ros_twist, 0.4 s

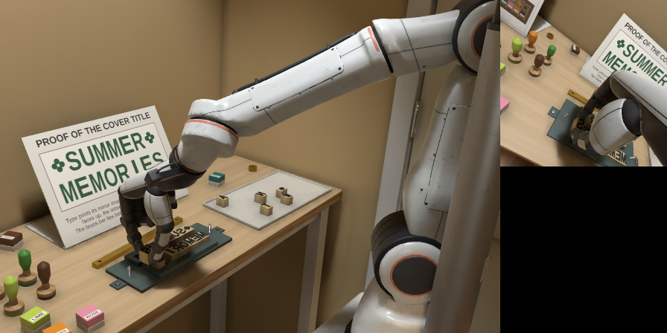R 469 209 63, 0 1 -100, 100 6 0, 10, tips 22 45 176, 22 87 177, 9 64 89, -14 61 79, -31 59 72. Base. Camera -209 731 571, 60 -71 -37, -75 -66 5

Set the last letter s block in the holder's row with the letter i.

twist: {linear: {x: -0.002, y: -0.006, z: -0.031}, angular: {x: -0.02, y: -0.03, z: -0.06}}
gripper: {position: 0.000}
thumb: {thumb_x: 0.000, thumb_y: 0.000, thumb_z: 0.000}
index: {index_x: 0.000, index_y: 0.000, index_z: 0.000}
middle: {middle_x: 0.000, middle_y: 0.000, middle_z: 0.000}
ring: {ring_x: 0.000, ring_y: 0.000, ring_z: 0.000}
little: {little_x: 0.000, little_y: 0.000, little_z: 0.000}
cmd_vel: {linear: {x: 0.000, y: 0.000}, angular: {z: 0.000}}
